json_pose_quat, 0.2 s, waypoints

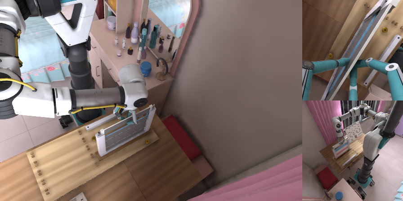R 459 26 277, 2 -1 -100, -100 0 -2, 5, tips 0 -13 199, 4 5 198, -5 5 198. Base. Camera 804 -234 1109, -38 41 -83, 56 82 15
{"arm": {"position": [0.459, 0.026, 0.277], "rotation": [0.003, -0.706, 0.708, -0.008], "gripper": 0.005, "thumb": [0.000, -0.013, 0.199], "index": [0.004, 0.005, 0.198], "middle": [-0.005, 0.005, 0.198]}, "base": [0.000, 0.000, 0.000]}

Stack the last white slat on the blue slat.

{"arm": {"position": [0.458, 0.027, 0.272], "gripper": 0.000, "thumb": [0.000, -0.002, 0.196], "index": [-0.005, -0.004, 0.193], "middle": [0.004, -0.002, 0.194]}}
